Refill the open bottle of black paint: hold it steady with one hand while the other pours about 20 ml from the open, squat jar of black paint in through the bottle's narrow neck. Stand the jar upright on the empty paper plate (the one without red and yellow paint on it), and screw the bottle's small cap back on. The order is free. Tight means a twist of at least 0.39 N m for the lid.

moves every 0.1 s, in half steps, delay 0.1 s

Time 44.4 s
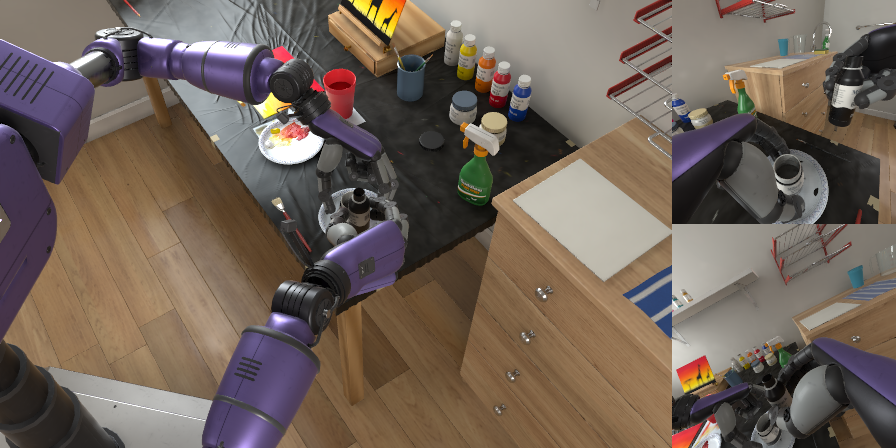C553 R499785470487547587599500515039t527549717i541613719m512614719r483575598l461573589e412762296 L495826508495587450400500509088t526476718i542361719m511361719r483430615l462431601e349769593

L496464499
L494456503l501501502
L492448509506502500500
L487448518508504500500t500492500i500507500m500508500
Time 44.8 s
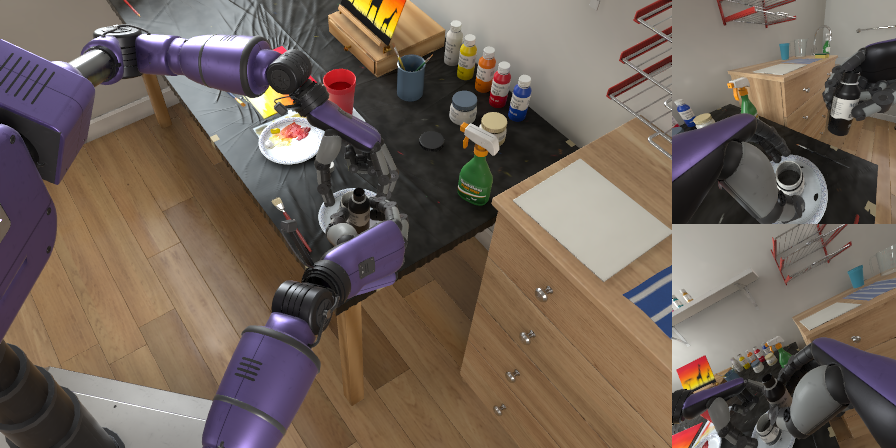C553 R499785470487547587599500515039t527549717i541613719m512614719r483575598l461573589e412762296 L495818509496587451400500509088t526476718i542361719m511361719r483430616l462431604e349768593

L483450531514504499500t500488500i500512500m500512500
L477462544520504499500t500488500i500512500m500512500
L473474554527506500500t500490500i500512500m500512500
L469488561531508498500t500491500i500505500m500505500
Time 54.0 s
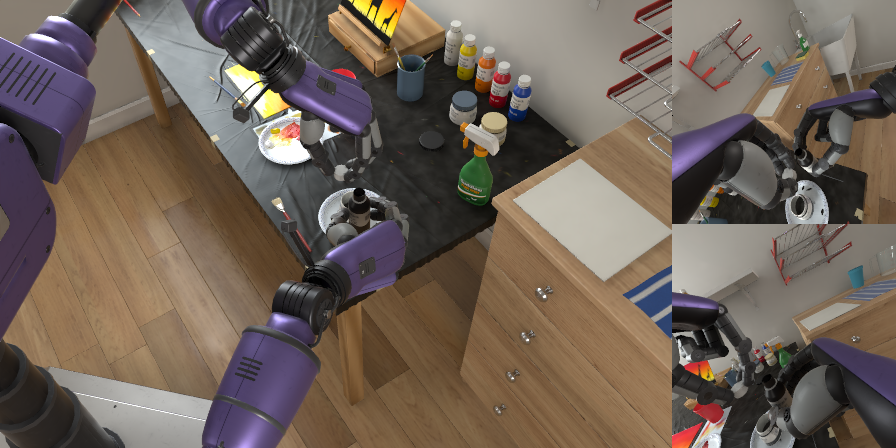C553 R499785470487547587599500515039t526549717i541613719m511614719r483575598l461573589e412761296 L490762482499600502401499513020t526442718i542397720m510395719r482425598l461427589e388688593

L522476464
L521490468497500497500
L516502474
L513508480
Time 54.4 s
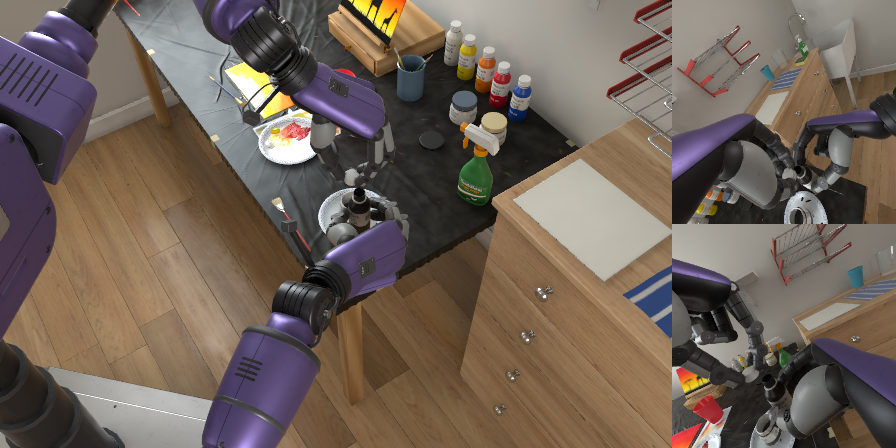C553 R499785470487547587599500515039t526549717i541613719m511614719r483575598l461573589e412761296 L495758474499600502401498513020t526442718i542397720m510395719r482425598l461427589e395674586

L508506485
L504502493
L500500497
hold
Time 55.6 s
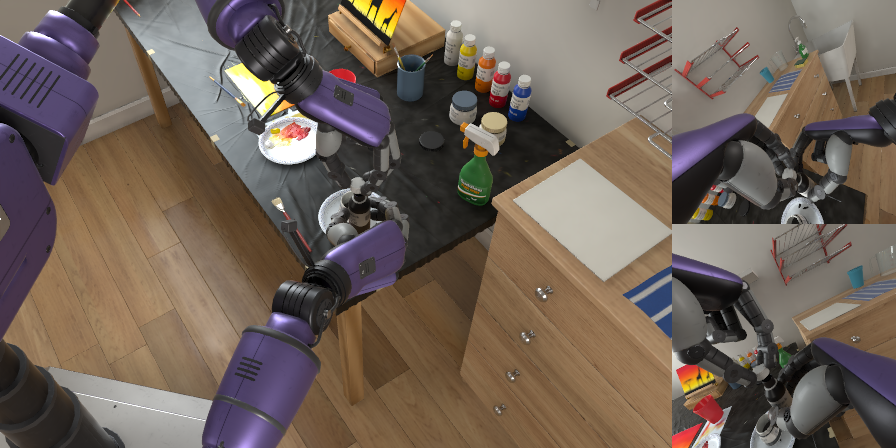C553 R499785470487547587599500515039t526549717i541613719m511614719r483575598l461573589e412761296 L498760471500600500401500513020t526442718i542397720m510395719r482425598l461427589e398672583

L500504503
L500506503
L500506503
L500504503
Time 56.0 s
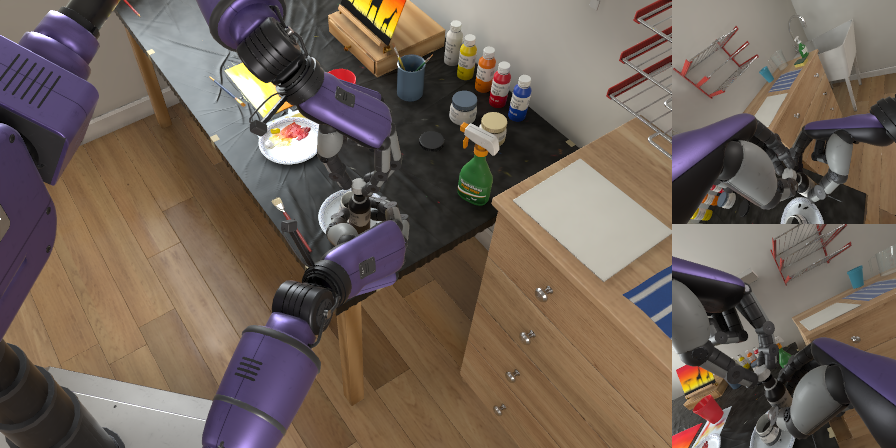C553 R499785470487547587599500515039t526549717i541613719m511614719r483575598l461573589e412762296 L498761471500600500401500513020t526442718i542397720m510395719r482425598l461427589e398672583

L499504501
L497506500
L497508500
L497508500t501485495m500506497
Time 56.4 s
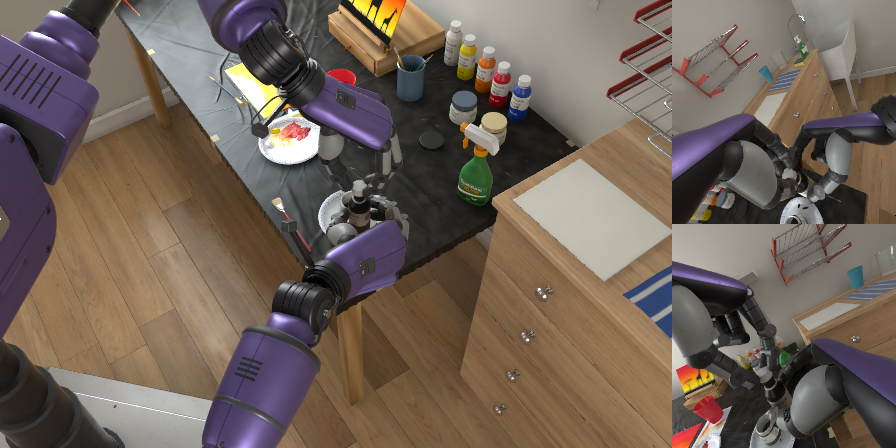C553 R499785470487547587599500515039t526549717i541613719m511614719r483575598l461573589e412762296 L498763472500600500401500513020t526442718i542397720m510395719r482425598l461427589e399672583

L496508502
L496508502
L496510502
L496512502
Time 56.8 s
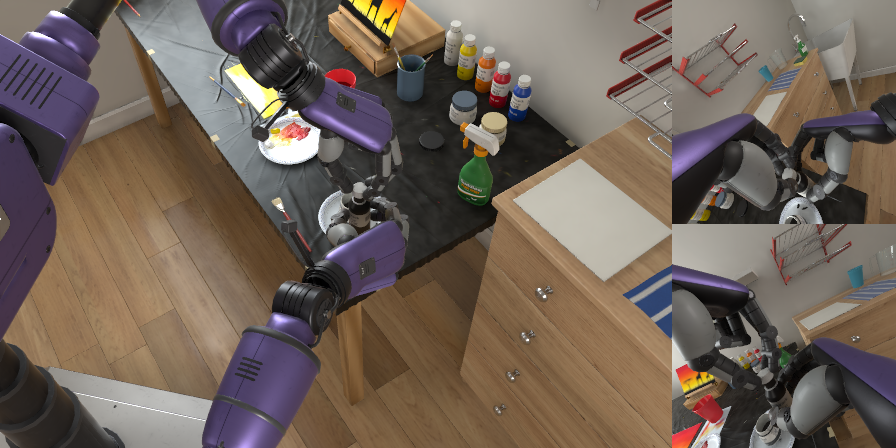C553 R499785470487547587599500515039t526549717i541613719m511614719r483575598l461573589e412762296 L499764472500600500401500513020t526442717i542397720m511395719r482425598l461427589e399673583

L496512502
L496510502
R496496499 L496496502
hold
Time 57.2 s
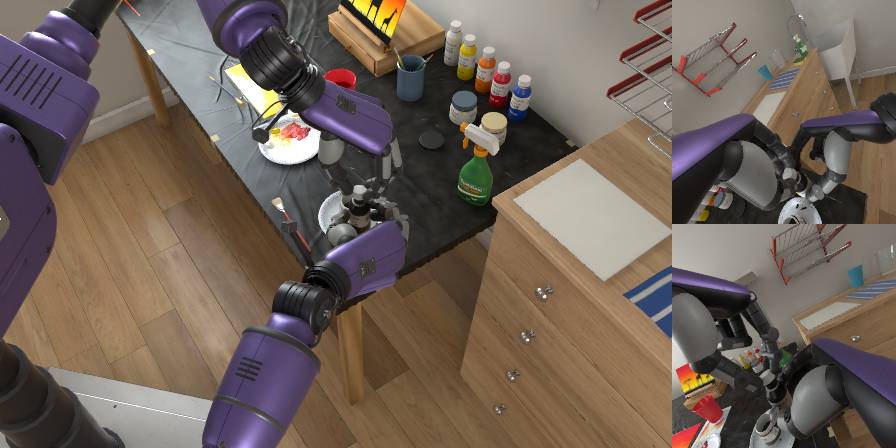C553 R499786470487547587599500515038t524549717i541613719m511615719r483575598l461573589e412762296 L498765471500600500401500513019t526442717i542397719m511395719r482425598l461427589e399673583

hold
R496500499
L496502502500500500500
hold
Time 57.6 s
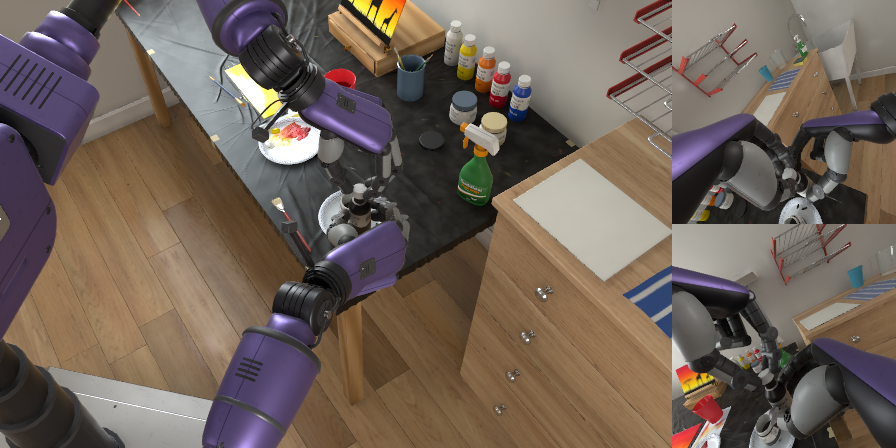C553 R499785470487547587599500515039t525549717i541613719m511614719r483575598l461573589e412762296 L499765471500600500401500513019t526442717i542397719m511395719r482425598l461427589e399673583

L496500502
hold
hold
hold
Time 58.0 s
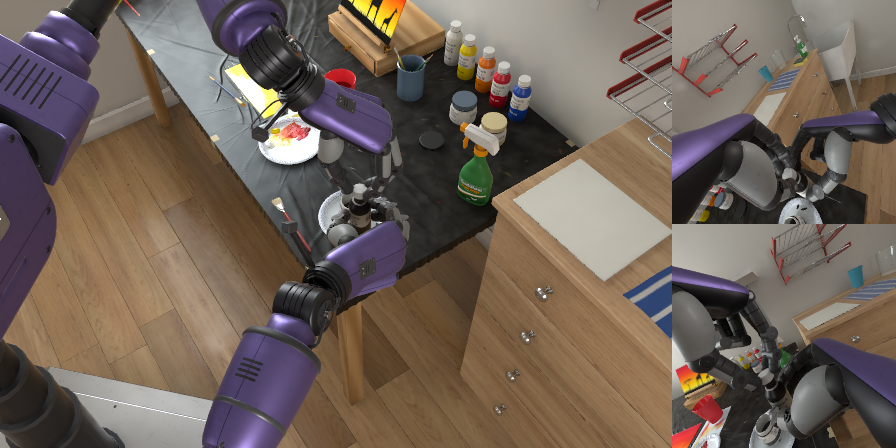C553 R499785470487547587599500515039t525549717i541613719m511614719r483575598l461573589e412762296 L499765471500600500401500513019t526442717i542397719m511395719r482425598l461427589e399673583

hold
Rt505523494m500489496
hold
hold
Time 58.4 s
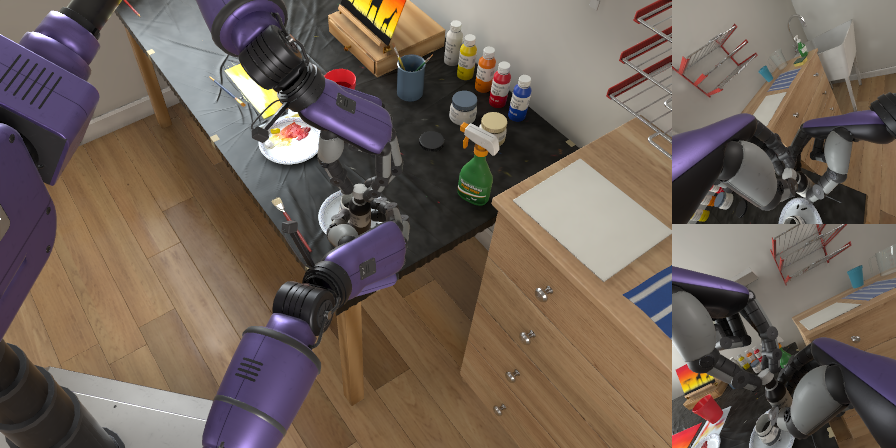C553 R499786470487547587599500515039t526549717i541613719m512614719r483575598l461573589e412762296 L499765471500600500401500513019t526442717i542397719m511395719r482425598l461427589e399673583

hold
hold
hold
hold
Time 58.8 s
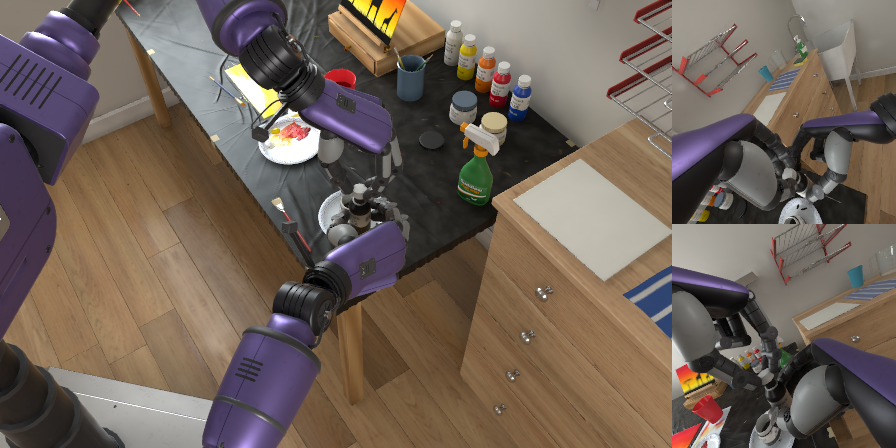C553 R499786470487547587599500515039t526549717i541613719m512614719r483575598l461573589e412762296 L499765471500600500401500513019t526442717i542397719m511395719r482425598l461427589e399673583

hold
L494496503
L494492503
L496494502
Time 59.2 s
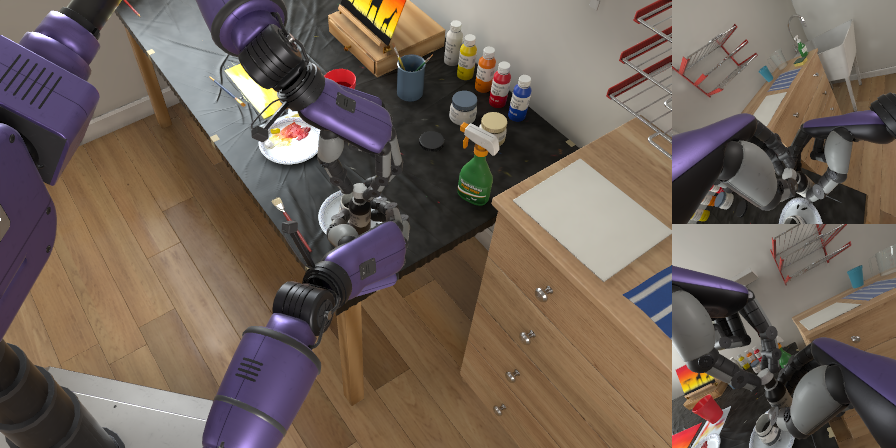C553 R499785470487547587599500515039t526549717i541613719m512614719r483575598l461573589e412762296 L498764471500600500401500513019t526442717i542397720m511395719r482425598l461427589e399673583

L496498499
L496504499
L496506499
L496508502
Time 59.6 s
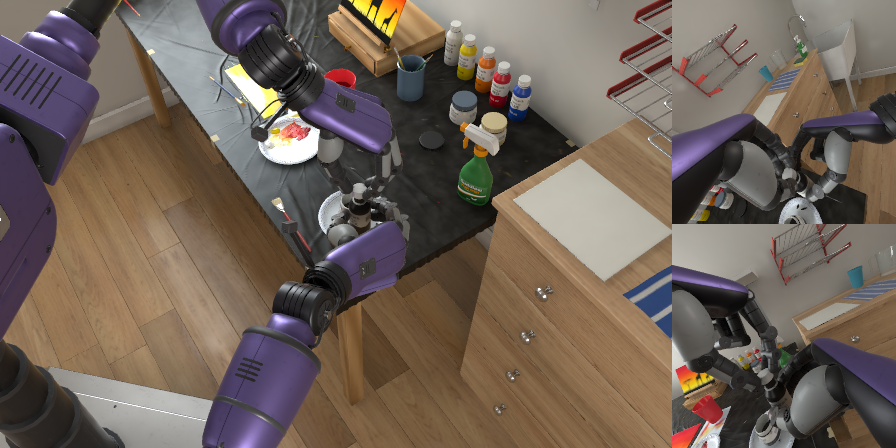C553 R499786470487547587599500515039t526549717i541613719m512614719r483575598l461573589e412762296 L498764471500600500401500513019t526442717i542397720m511395719r482425598l461427589e399673583

L496510502
L496512502
L497514503
L496514504
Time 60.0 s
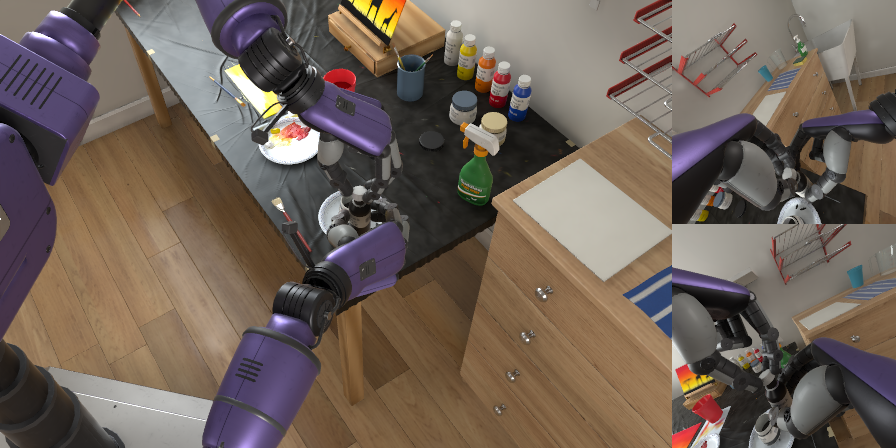C553 R499786470487547587599500515038t525549717i541613719m512614719r483575598l461573589e412762296 L498766471500600500401500513019t526442717i542397719m511395719r482425598l461427589e399673583

R497496500 L497496500500500500500
L496494502
hold
R494500497
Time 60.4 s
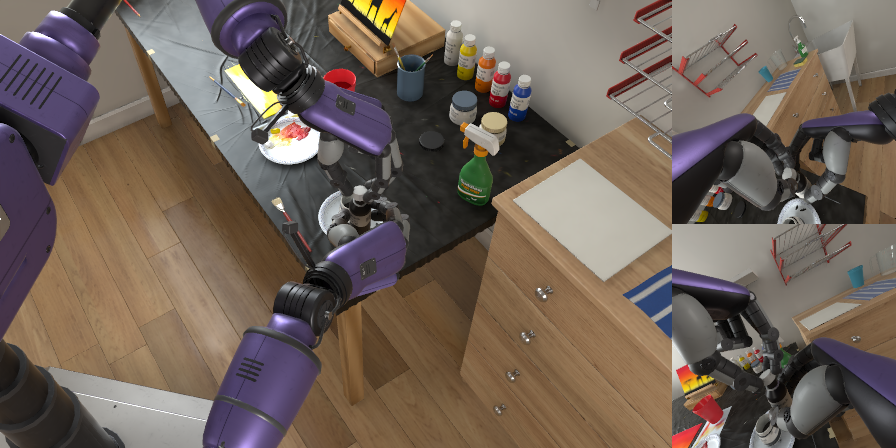C553 R499786470487547587599499515038t526549717i541613719m512614719r483575598l461573589e412762296 L498765471501600499401501513019t526442717i542397719m511395719r482425598l461427589e399673583

Rt505524494m499491497
R494498500500500500500 Lt501486496m500507497
hold
hold
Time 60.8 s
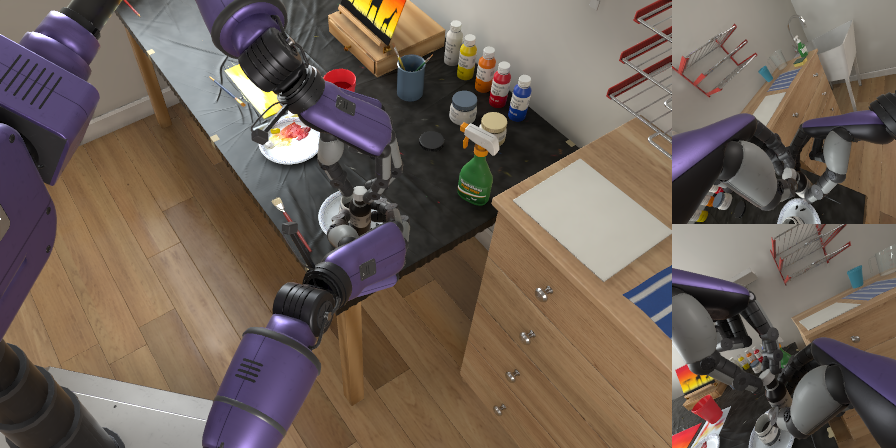C553 R499786470487547587599499515038t526549718i541613719m512614719r483575598l461573589e412762296 L499766471501600499401501513019t526442717i542397719m511395719r482425598l461427589e399673583

hold
hold
hold
hold
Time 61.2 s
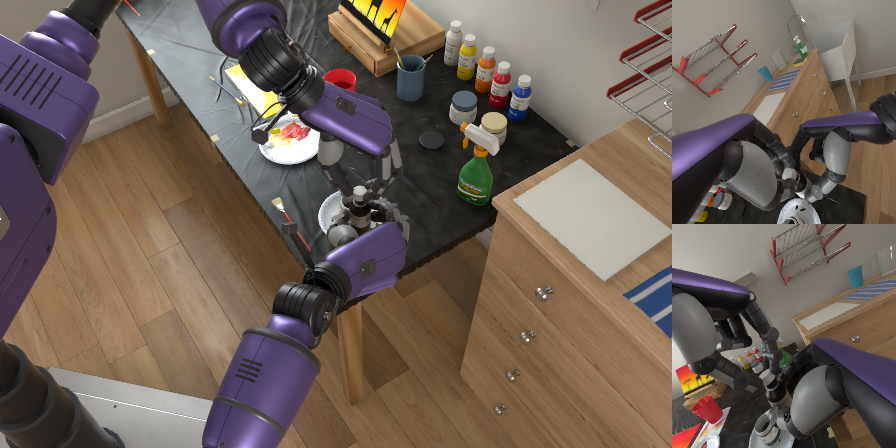C553 R499786470487547587599499515038t526549718i541613719m511614719r483575598l461573589e412762296 L499766471501600499401501513020t526442717i542397719m511395719r482425598l461427589e399673583

L494498503
L494494503
L496492502
L499496501
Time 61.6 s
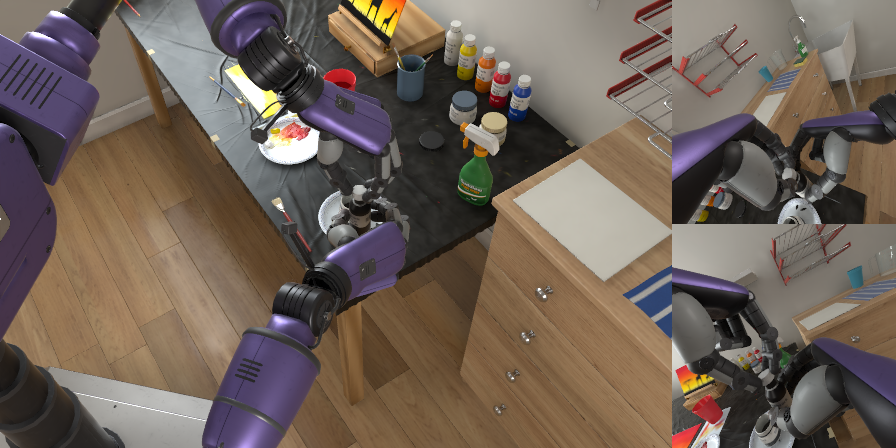C553 R499786470487547587599499515038t526548718i541613719m511614718r483575598l461573589e412762296 L498765471501600499401501513019t526442717i542397719m511395719r482425598l461427589e399673583

L500500500t501488498i499508498m500506498
L497506500t501490498i499507498m500505498
L497508500t501490498i499506498
L496508502t501488497i498506498
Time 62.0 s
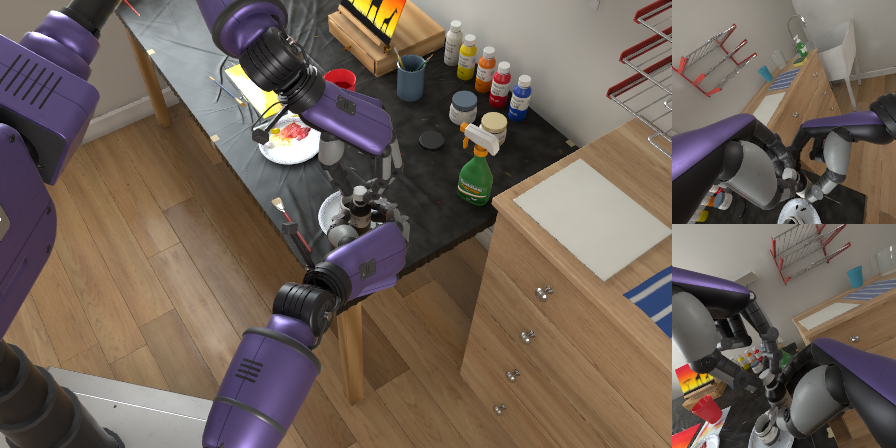C553 R499786470487547587599499515038t527548718i541613719m511613718r483575598l461573589e412762296 L499766471500600500401500513020t526443718i542398720m511395719r482425598l461427589e399673582

L496508502
L496508502
L496510502t501487497i499508498m500506498
L497510500t501485496i499508497
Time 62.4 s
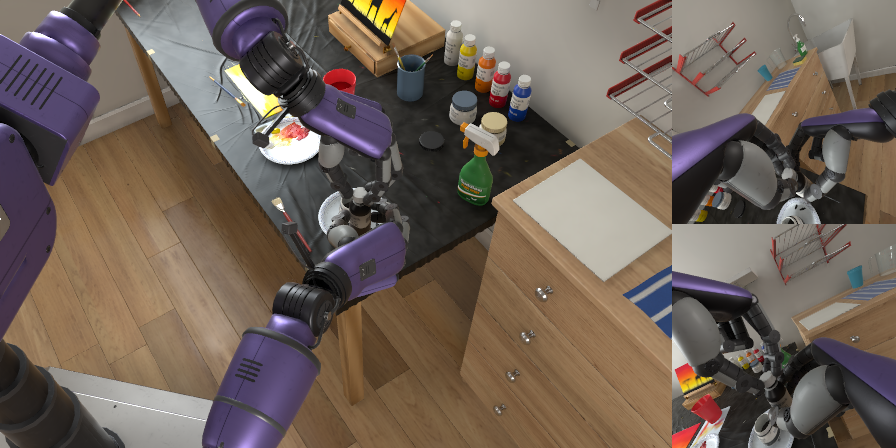C553 R499786470487547587599499515038t526549718i541613719m511613718r483575598l461573589e412762296 L499768471501600500401501513020t526443718i542397720m511396718r482425598l461427589e400673582

L497508500
R497496500500500500500 L497498500
hold
hold
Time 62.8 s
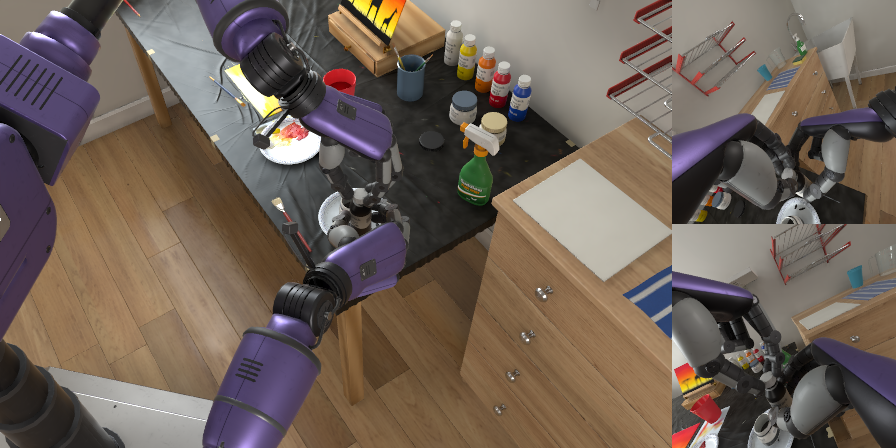C553 R500786470488548587599499515038t526549718i541613719m511614718r483575598l461573589e412762297 L499768471500600500401500513019t526442717i542397719m511396718r482425598l461427589e400673582

hold
hold
R494498500 L496500502
hold
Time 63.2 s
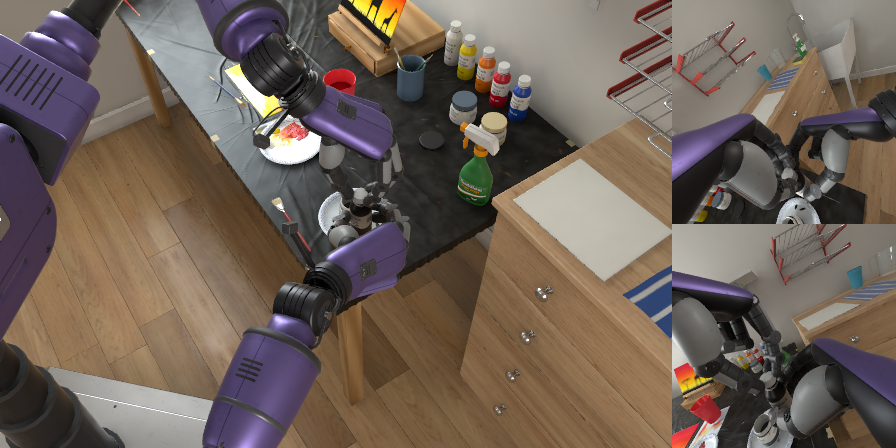C553 R500786470488548587599499514038t526549718i541613719m511614718r483575598l461573589e412762296 L499768471500600500401500513019t526442717i542397719m511396718r482425598l461427589e400673582

hold
hold
hold
hold
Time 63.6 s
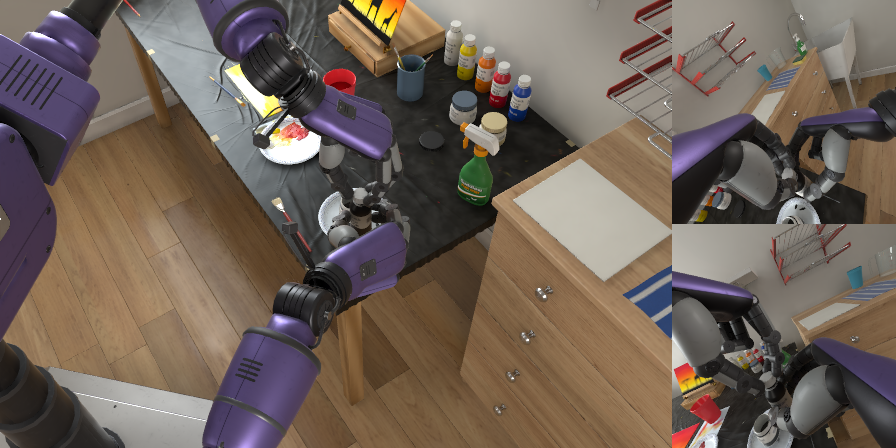C553 R500787469488548587599499514038t526549718i541613719m511614718r483575598l461573589e412762296 L499768471500600500401500513019t526442717i542397719m511395718r482425598l461427589e400673582

hold
hold
Rt506524493
hold
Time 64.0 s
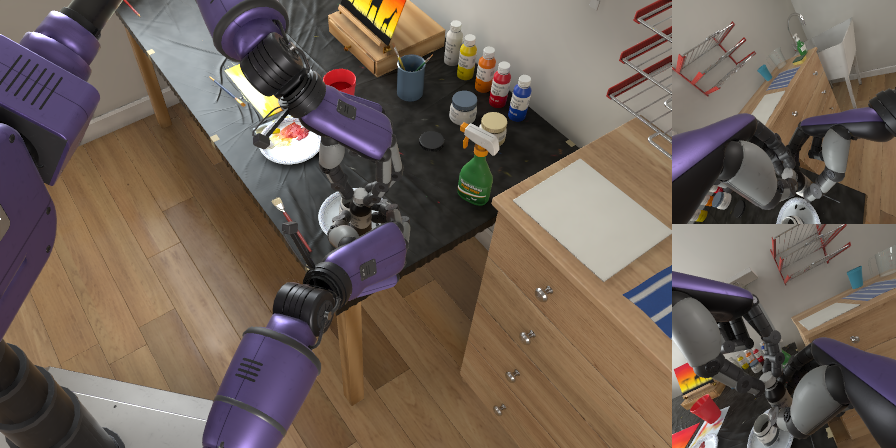C553 R500787469488548587599499514038t526549718i541613719m511614718r483575598l461573589e412762296 L499768471500600500401500513019t526442717i542397719m511395718r482425598l461427589e400673582

hold
hold
hold
hold
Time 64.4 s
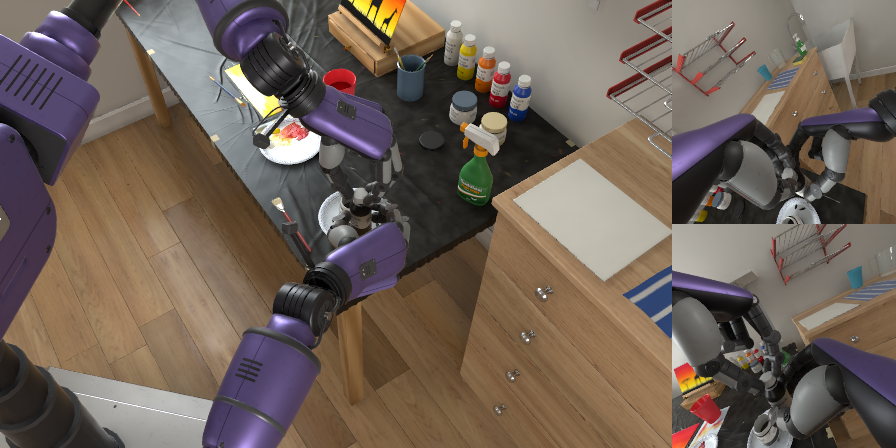C553 R500787469488548587599499514038t526548717i541613719m511613718r483575598l461573589e412762296 L499768471500600500401500513019t526442717i542397719m511395718r482425598l461427589e400673582

hold
hold
hold
L496500502500522500500e506482487
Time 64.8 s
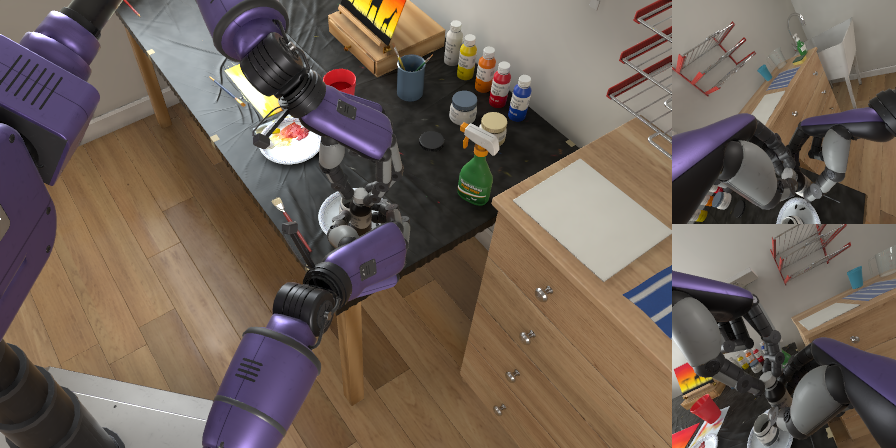C553 R500787469488548587599499514038t526548717i541613719m511613718r483575598l461573589e412762296 L499768471500600500401500513019t526442717i542397719m511395718r482425598l461427589e400673582

L496500502500544500500e491478495
R494496500 L494500503500554500500e488474495
L496500504497552500500t502486496i498509497e494472492
L497498503496548499500
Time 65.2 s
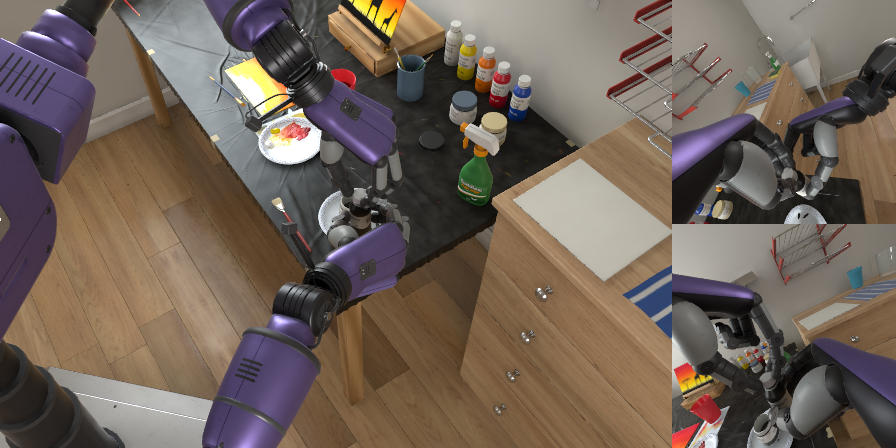C553 R499787470488548587599499514038t526548717i541612719m511613718r483575598l461573589e412763296 L498768471499600502410499544019t526442717i542397719m511395718r482425598l461427589e395670583

L497498503496544499500
L496500504497542500500
L496500504497544500500
L497500503496546499500
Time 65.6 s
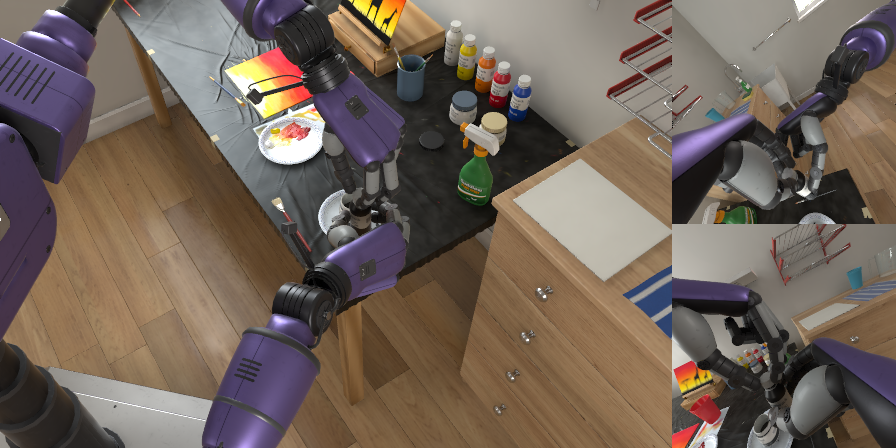C553 R500787469488548587599499514038t526548717i541612719m511613718r483575598l461573589e412763296 L499768471500600502431498572019t527442717i542397719m511395718r482425598l461427589e394673586

L497500503496546499500
L497502503497546500500
L496500502499550501500
L496500502497554503500
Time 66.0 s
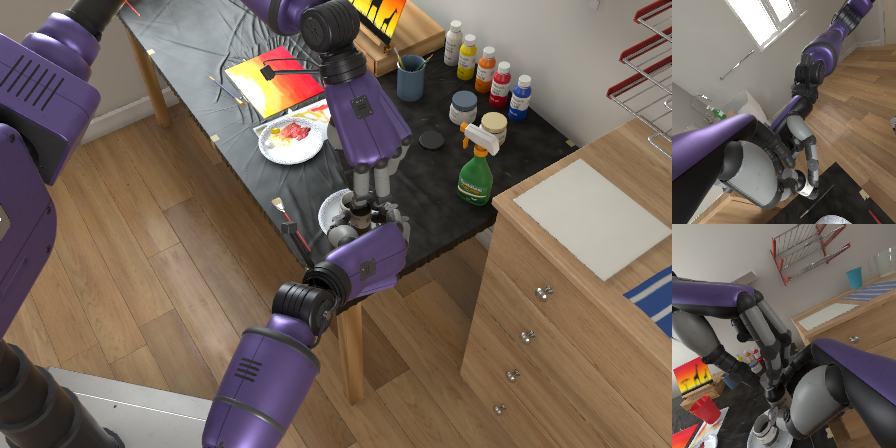C553 R500787469488548587599499514038t527548717i541613719m511613718r483575598l461573589e412763296 L499768471501600502462499593019t527442717i542397719m511395718r482425598l461427589e398679585

L496500502497556503500
L499502501499562501500
Ri498488496m500493498 L497502500499568501500
L497500497500576503500
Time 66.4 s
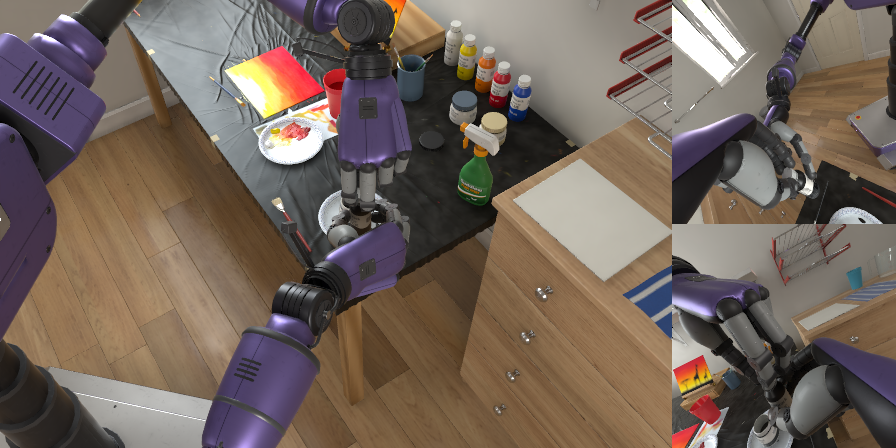C553 R500786469488548587599499514038t527548717i541613719m511613718r483575598l461573589e412763296 L499768472502600500508500600019t527442717i542397719m511395719r482425598l461427589e408680579

L497502500503584503500
L499502499503588503500
L497502497504588504500
L497502497506572503500t501492498i499505499m500504499
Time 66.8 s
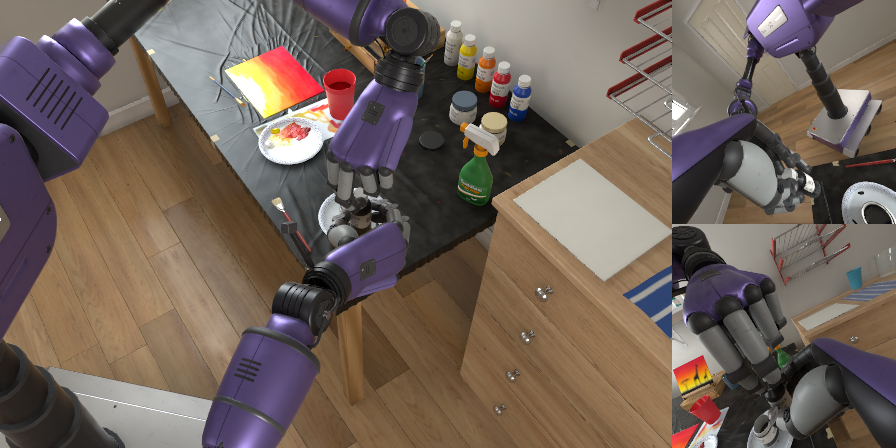C553 R500786469488548587599499514039t527548717i541613719m512613718r483575598l461573589e412763296 L499768472502600497566501575019t527442717i542397719m511395719r482425598l461427589e425678565

L497502497506538503500t500499500i500501500m500501500l500500501
Lt500501500i500498500m500498500l500500501
Lt500502500i500497500m500497500l501500500
L496500502t500503500i500496500m500496500l501500500
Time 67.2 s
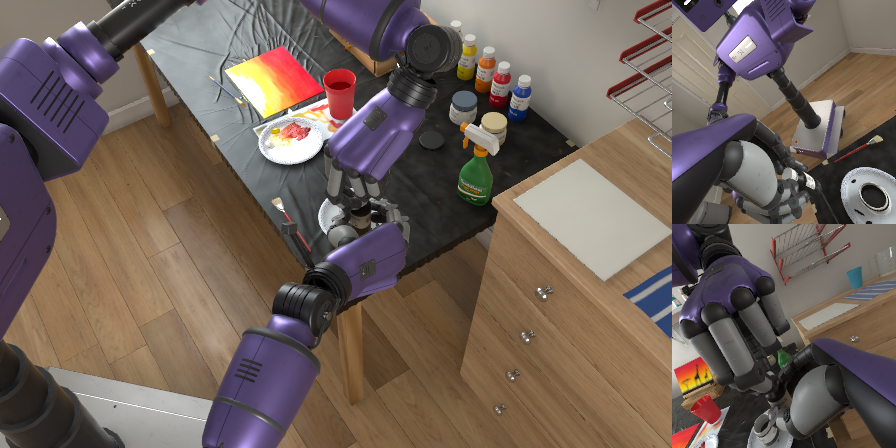C553 R499786470488548587599499514038t527548717i541613719m512613718r483575598l461573589e412763296 L499768471500600499583501556023t526444718i542396719m511394719r482425598l461427589e434677553

Rt503525493 L497498500503498500500t500506500i500491500m500493500r500501503l501501502
Lt500506500r500503507l502504505
Lt500502500i499495500r501506508l502503510
Lr501503510l500501507
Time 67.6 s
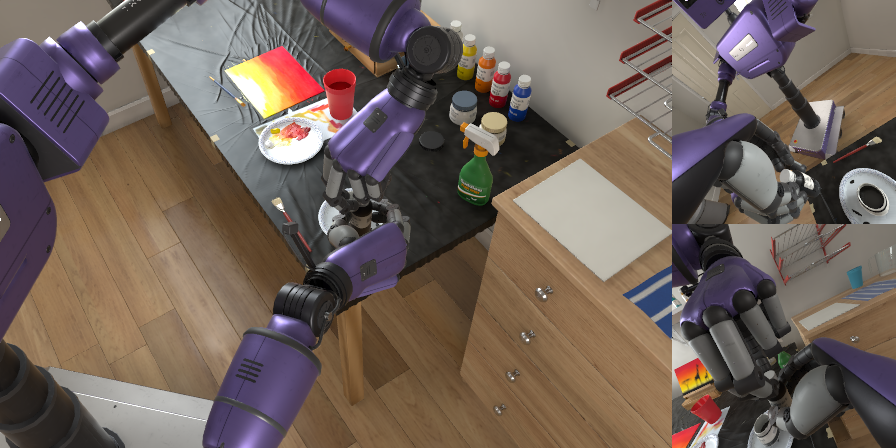C553 R500786469488547587599499515038t528549717i541614719m512614719r483575598l461573589e412762296 L499769471500600500582500557037t526451718i542387719m511387719r483427603l462430593e434677553

Lr500500507l500501504
L497498500500480500500r499499506l501500503
L496498499500440500500r499500504l501500503
L496496502499412499500r500500503l501500503
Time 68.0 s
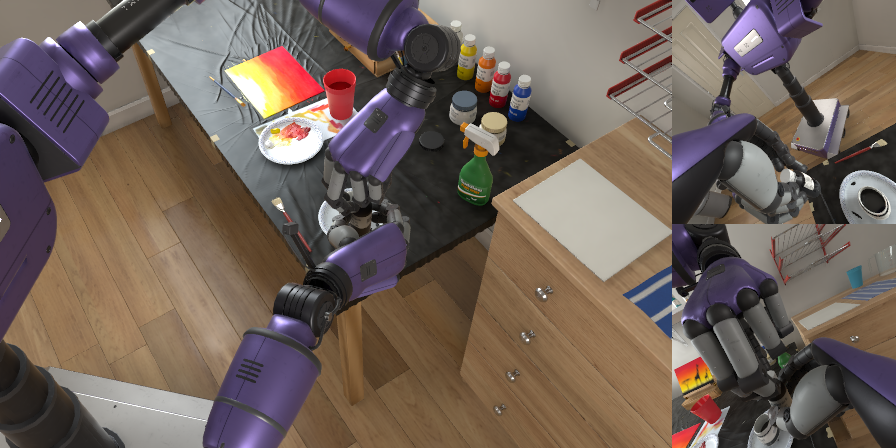C553 R500786469487547587599499515038t528549717i541614719m512614719r483575598l461573589e412762296 L499769471500600501575499566037t526450718i541387719m511387719r483429613l462431600e433677554

L496496504497404497500r500500502l501500503
L497494503494410497500l501501502
Rt502523494 L496494502493420496500
L497494503493428496500
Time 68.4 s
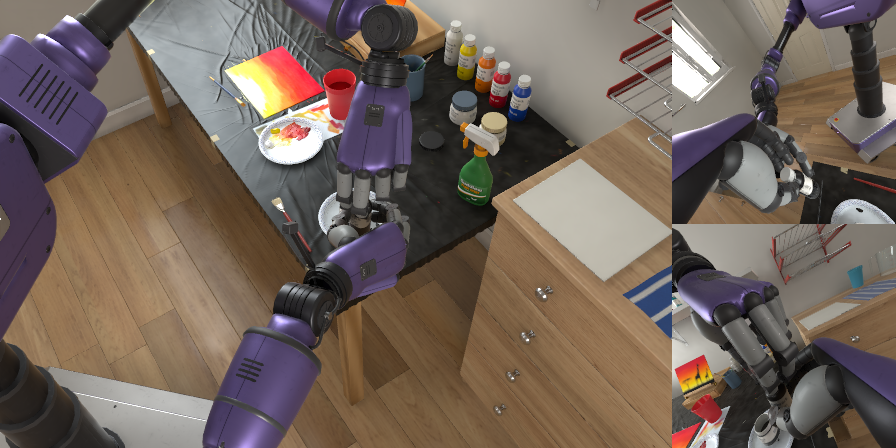C553 R499786469487548587599499515038t528549717i541614719m512614719r483575598l461573589e412762296 L499769471499600503516497599037t526450718i541387719m511386719r483429615l463431604e417677571

L494496503494434497500l500500501
L494496503496442496500
L496496502498448496500
L496494502497450497500
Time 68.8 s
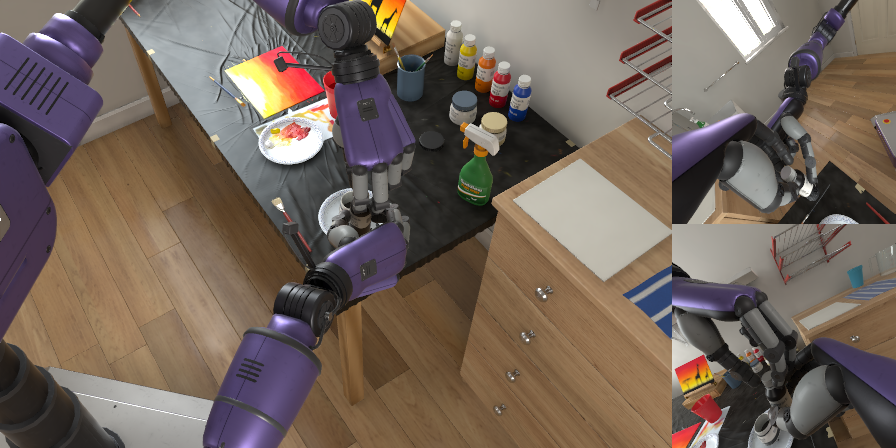C553 R499786469487548587599500515038t527549717i541614719m512614719r483575598l461573589e412762296 L499769471499600501467499594037t526450718i541387719m511386719r483429615l463432604e403678583

L494496500499452499500e491478498
L494496500500456497500
L496496502500458497500
L496496502501458499500e510426466
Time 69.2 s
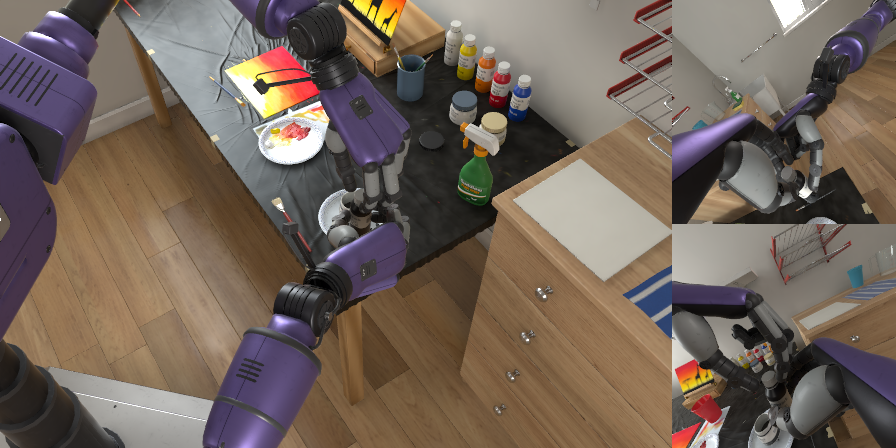C553 R499786469487547587599500515038t527549717i541614719m512614719r483575598l461573589e412762296 L499769471500600499435500576037t526450718i541387719m511386719r483429615l463432604e395676586

L493498502503458500500
L494496500504458498500
L494498500504458498500e530436452
L494500503503458500500e539472463
